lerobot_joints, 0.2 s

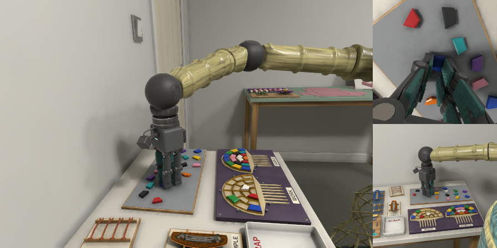R joints 97 0 77 66 102 81 23, 826 224 29, 0 0 -100, 66 -75 0, 17. Torso joints 523. Camera 689 742 338, 16 -94 -29, -99 -15 -4
{"j1.pos": 97.4, "j2.pos": 0.3, "j3.pos": 76.5, "j4.pos": 66.3, "j5.pos": 102.4, "j6.pos": 80.7, "j7.pos": 23.1, "grip.pos": 15, "t1.pos": 523.4}

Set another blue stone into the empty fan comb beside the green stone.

{"j1.pos": 97.9, "j2.pos": 0.4, "j3.pos": 76.9, "j4.pos": 66.7, "j5.pos": 102.7, "j6.pos": 81.2, "j7.pos": 22.9, "grip.pos": 12, "t1.pos": 523.4}
